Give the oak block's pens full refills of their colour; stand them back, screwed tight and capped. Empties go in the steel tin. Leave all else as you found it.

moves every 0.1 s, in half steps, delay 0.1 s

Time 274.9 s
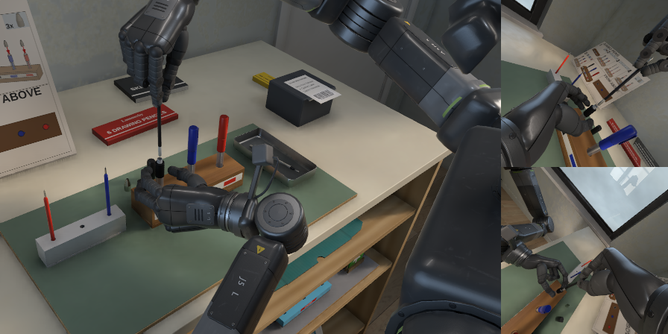C536 R477585401497600495454494411000t515540625i516555626m507544568r490541561l479540554e556563446 L478620400453521586588500548025t514473625i523434625m506433625r490460566l479461560e493645308

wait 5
R501498496
hold
R500502494
R501504496
R501504498
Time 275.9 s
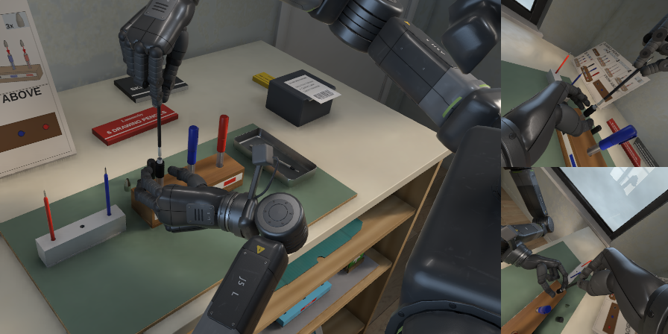C536 R477585401497600495454494411000t515540625i516555626m507544568r490541561l479539555e556563446 L478620400453521586588500548025t514473625i523434625m506433625r490460566l479461560e494645308

R502504500
R501502498
hold
hold
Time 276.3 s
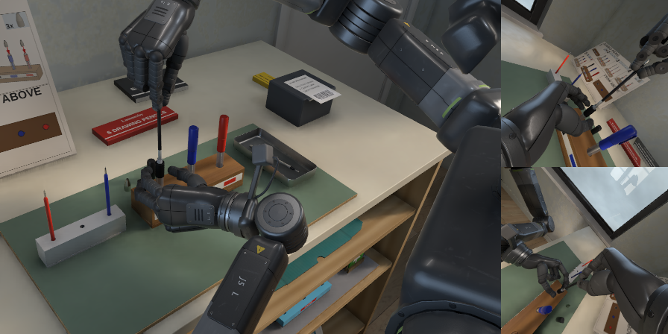C536 R477586401497600495454494411000t515540625i516555626m507544568r490541561l479539555e556564447 L478620400453521586588500548025t514473625i523434625m506433625r490460566l479461560e494645308

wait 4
R501510498
R501524498
R502538500
R502544500
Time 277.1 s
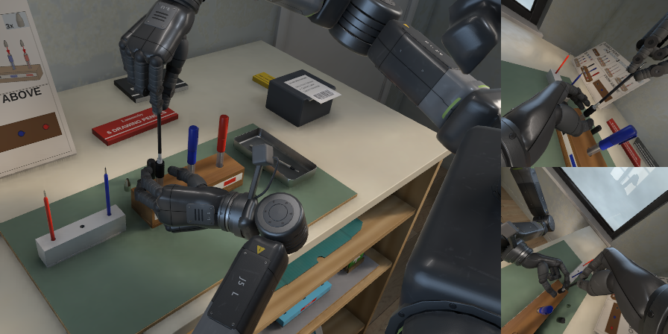C536 R477589401497600495454494411000t515540625i516555626m507544568r490541561l479539555e557565447 L478620400453521586588500548025t514473625i523434625m506433625r490460566l479461560e494645308

R502552500e506524509
R502558500e506526509
R502558500e511528510
R502556500e508528508
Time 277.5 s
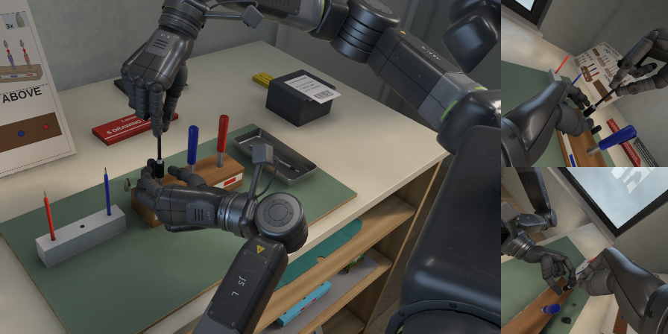C536 R477599401497600495454494411000t516540625i516555626m507544568r490541561l479539555e558570449 L478620400453521586588500548025t514473625i523434625m506433625r490460566l479461560e494645308

R502542500
R501530498
R501514498
hold
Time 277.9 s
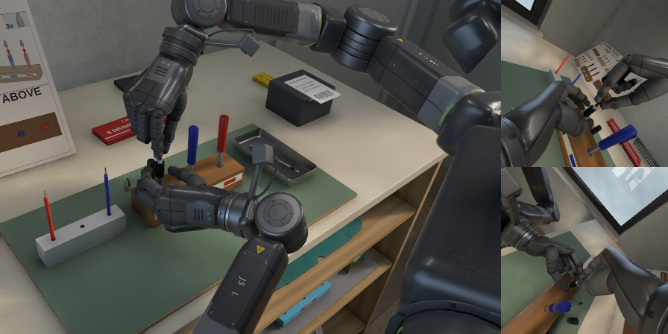C536 R477609402497600494454494411000t516540625i516555626m507544568r490541561l479539555e559575450 L478620400453521586588500548025t514473625i523434625m506433625r490460566l479461560e494645308

hold
hold
Rt501504499i501497499
R501494498t499500500i500499500
R501480498t500499500i500501500
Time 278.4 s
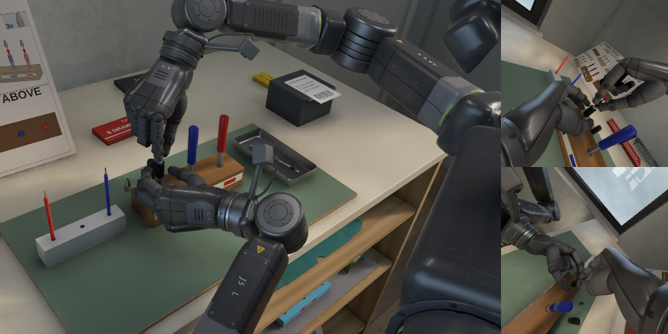C536 R477610402497600495454494411000t516539625i516555626m507544568r490541561l479539555e559575450 L478620400453521586588500548025t514473625i523434625m506433625r490460566l479461560e494645308

R498464499500502500500t500498500i500501500
R487458505502512500500t500495500i499504500m500500502r500500502l500500501
R473464515502522500500t500492500i498513501m500500504l500500502
R449480534505540497500i498513500m500500505r500499503
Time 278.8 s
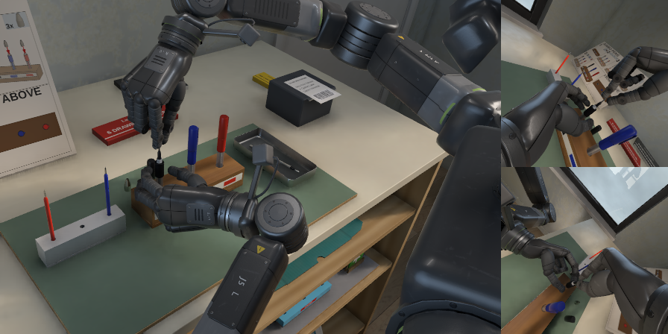C536 R475603403497600495449495414000t515536625i516554626m507543569r490541562l479539555e558572450 L478620400453521586588500548025t514473625i523434625m506433625r490460566l479461560e494645308

R431500546507552494500t500496499i499510500r500499503l500500502e479472481
R435528543507550496500i500503498r500500502l500500502
R451548533506540499500i500499499r500500502
R473554517502522500500m499500501l500500502
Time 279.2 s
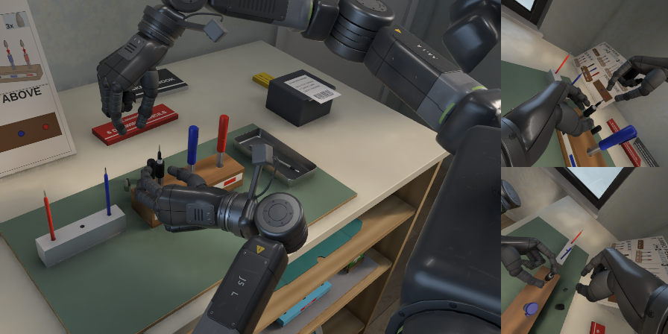C536 R463606411500600499425499434007t515531624i515564626m507544573r490540565l479539558e555568446 L477620400453521586588500548025t514473625i523434625m506433625r490460566l479461560e494645308

R491542506500508500500
R500524500
hold
hold
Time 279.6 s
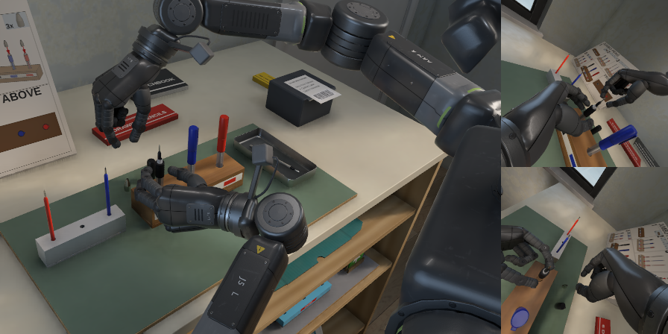C536 R461613413500600500421500439007t515531624i515562626m506544574r490540566l479539559e554572446 L478620400453521586588500548025t514473625i523434625m506433625r490460566l479461560e494645308

hold
Rt500499501i500502501m500500501
R501498498t499490502i500513502m500501510
Rt499475503i503528502m499512533
Rt500465500i506534499m498541547
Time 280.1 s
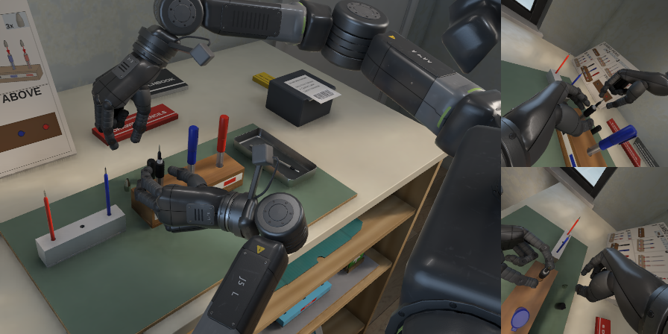C536 R461613413500600500421500439016t515526626i515570627m506543581r490540566l479539559e554572446 L478620400453521586588500548025t514473625i523434625m506433625r490460566l479461560e494645308

Rt501467497i506528497m499554539
Ri506517496m502548518
Rm502527502
Rm502512499
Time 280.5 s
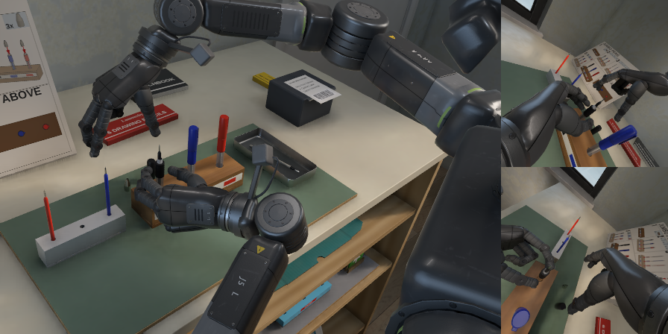C536 R461613413500600500421500439096t515490624i522604625m505598626r490540566l479539559e554572446 L478620400453521586588500548025t514473625i523434625m506433625r490460566l479461560e494645308

hold
R501500498t500506501i500495501m500498500
R501512498t500512501i500489501m500490500
R501528498t500515501i500485501m500488500
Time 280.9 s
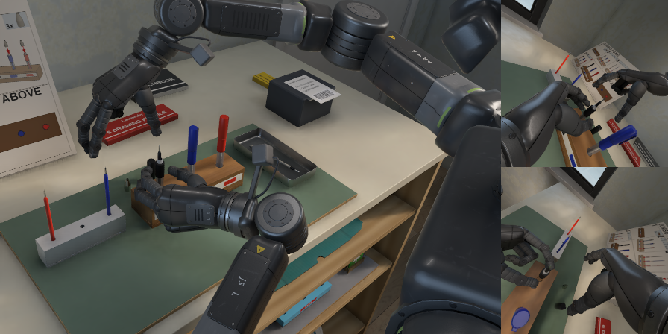C536 R461614413500600500421500439096t515492624i524602625m506604625r490540566l479539559e554572446 L478620400453521586588500548025t514473625i523434625m506433625r490460566l479461560e494645308

R501538498t499512500i500488500m500488500
R500536498t499512500i500489500m500488500
R501522498t500513500i500488500m500488500
R501506498t500514500i500488500m500488500
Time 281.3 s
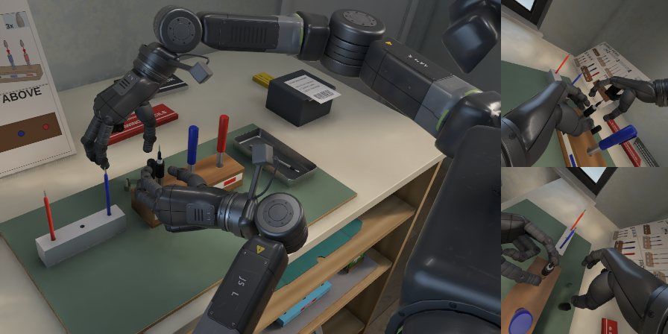C536 R461621413500600500421500439063t515508624i524586625m506588625r490540566l479539559e554575447 L478620400453521586588500548025t514473625i523434625m506433625r490460566l479461560e494645308

R501498498t500511500i500488500m500488500
Rt500509500i500488500m500488500
Rt500509500i500488500m500488500
Rt500509500i500494500m500488500
